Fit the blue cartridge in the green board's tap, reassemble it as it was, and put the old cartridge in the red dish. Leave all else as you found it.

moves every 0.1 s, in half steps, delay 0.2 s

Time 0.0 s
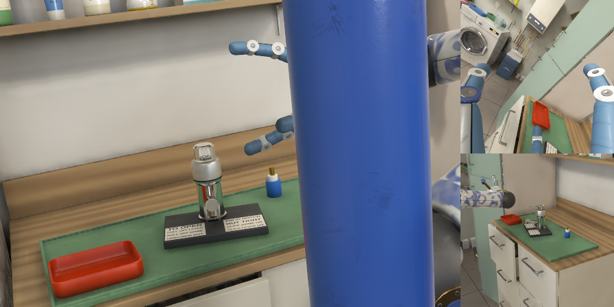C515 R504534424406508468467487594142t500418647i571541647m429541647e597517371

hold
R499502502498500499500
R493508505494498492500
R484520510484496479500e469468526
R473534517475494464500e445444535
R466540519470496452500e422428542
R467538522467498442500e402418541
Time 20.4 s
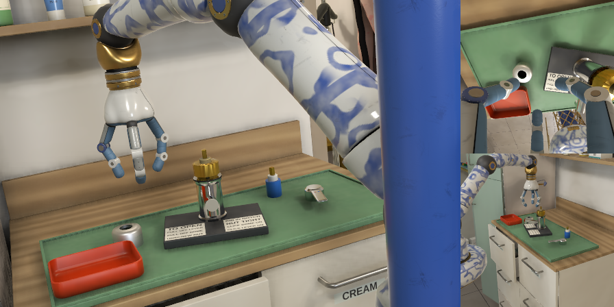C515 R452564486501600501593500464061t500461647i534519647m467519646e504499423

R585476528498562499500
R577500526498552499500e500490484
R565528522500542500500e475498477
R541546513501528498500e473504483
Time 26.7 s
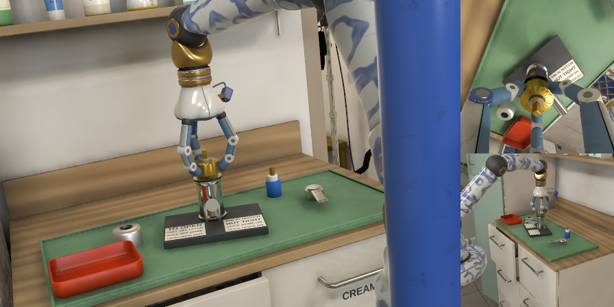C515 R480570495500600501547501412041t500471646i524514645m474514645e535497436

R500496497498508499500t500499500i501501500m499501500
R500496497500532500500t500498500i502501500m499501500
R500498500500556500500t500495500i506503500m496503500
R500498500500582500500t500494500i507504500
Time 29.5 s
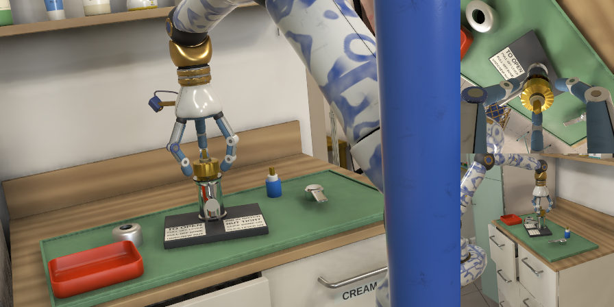C515 R480569495500600501587499549060t500462646i533519646m467519646e514492422

R500500500500614500500
R500500500498614499500
R500500500498612499500t500502500i498499500m502499500e488504496
R500500500500594500500t500503500i496498500m504498500
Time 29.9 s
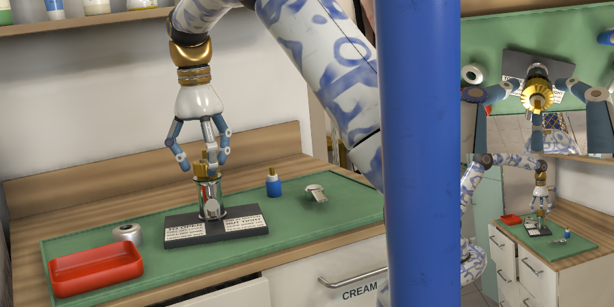C515 R480569495500600501595500468060t500462646i533519646m467519646e510493420

R500500500500572500500t500512498i485491496m515492496
R500500500500544500500t500503500i497498500m503499500
R500500500500520500500t500503501i497498501m503498501
R500498500500506500500t500504499i494497499m505496499
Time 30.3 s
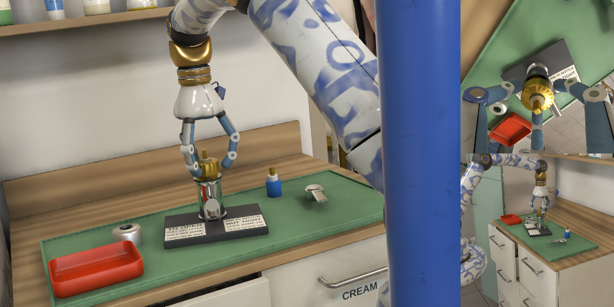C515 R480569495500600501553500415051t500466646i529517646m472516646e508494419

R500500500500502500500t500519493i477487489m523486489
Rt500530485i464480476m536479476
Rt500531484i462479473m538478473
R500498500500494500500t500530485i464479475m536478474
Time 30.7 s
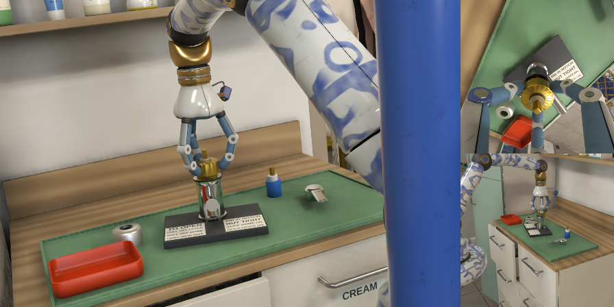C515 R480569495500600501544500410043t500470646i525514646m475515646e507494419

R500498500500470500500t500529485m536478475
R500498500500440500500i465480476
R500498500500412500500m535478475
R500498500502396501500
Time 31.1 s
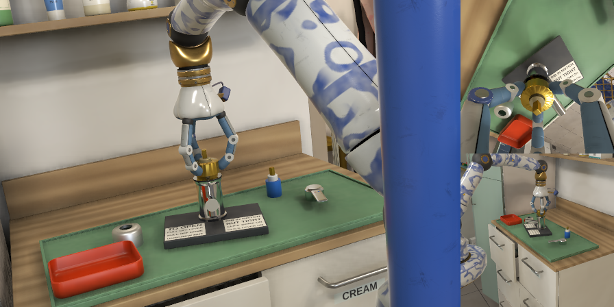C515 R480569495500600500552500414041t500471645i524514645m476515645e508494419

R500498500502388501500
R500498500500386500500
R500498500501384498500
R501498498502384501500
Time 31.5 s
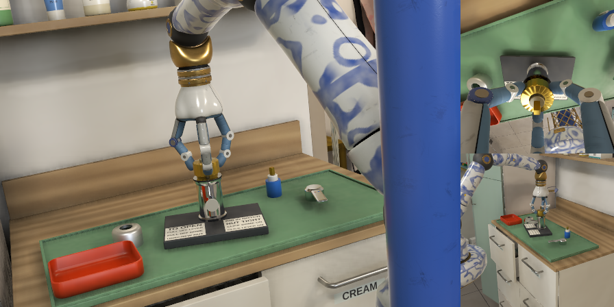C515 R480569495500600501595500469041t500471645i524514645m476515645e511493421

R501498498502386501500
R501498498500386500500
R501498498500386500500
R501498498500384500500
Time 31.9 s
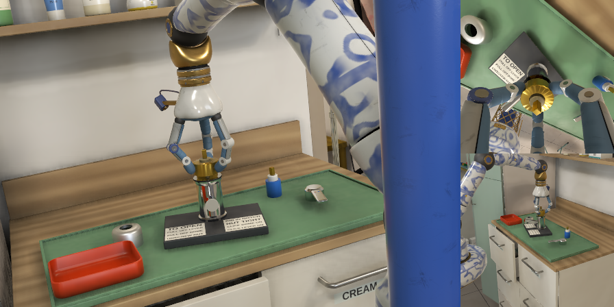C515 R480569495500600501587499550041t500471645i524514645m476515645e515492422

R501498498500384500500
R501498498500386500500
R501498498500386500500
R501498498500386500500
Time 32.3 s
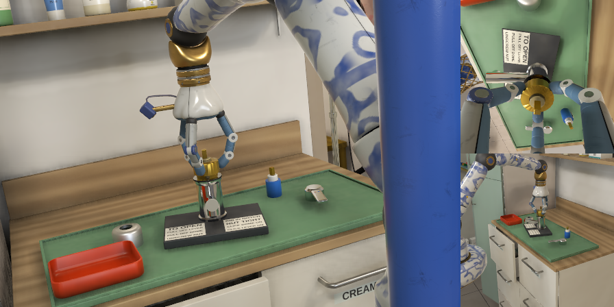C515 R480569495501600501521499598041t500472645i524514645m476515645e518492424

R503498500500386500500
R503498500500386500500
R501498498500384500500
R501498498500384500500
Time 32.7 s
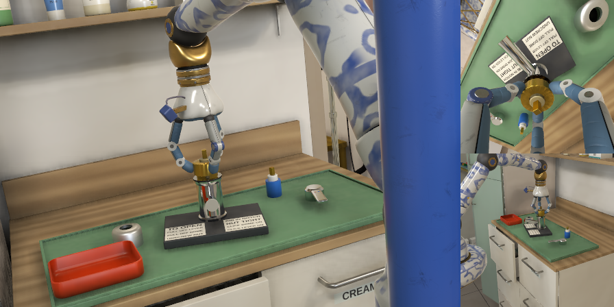C515 R480569495501600501442499581041t500472645i524514645m476515645e522492426

R500498500500386500500
R502498501500386500500
R503498500500386500500
R503498500500386500500
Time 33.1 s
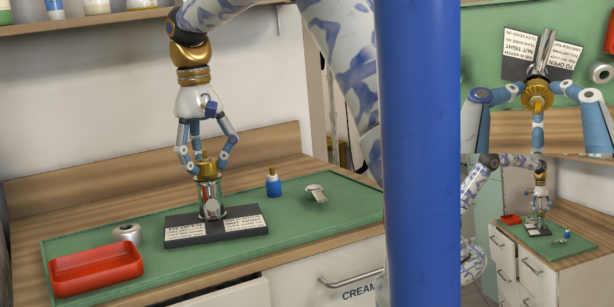C515 R480569495500600501401500511041t500472645i524514645m476515645e525493428

R500498500500386500500
R500498500500384500500
R501498498500384500500
R501498498500386500500
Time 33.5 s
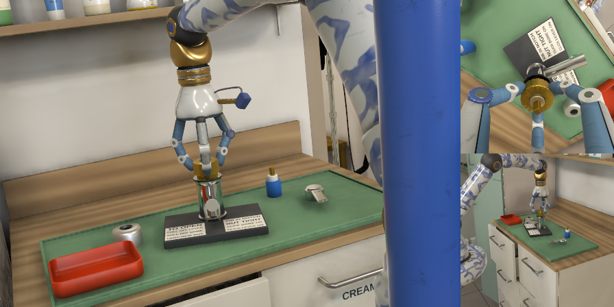C515 R480569495500600501425501434041t500472645i524514645m476515645e529494430

R501500498500386500500e522512518
R501500498500388500500i464480476m536477475
R501498498500404500500
R500498500500428500500t500522490i472484484m529482483
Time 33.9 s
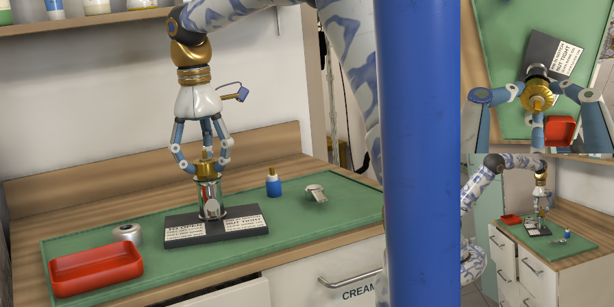C515 R480569495500600501499501400041t500471645i524514645m476515645e533495433

R500500500500456500500t500508497i490494496m511494496
R501500498500480500500t500499500i501500500m500501500
R500498500500498500500t500499500m499501500
R500498500500510500500t500499500i501501500m499501500
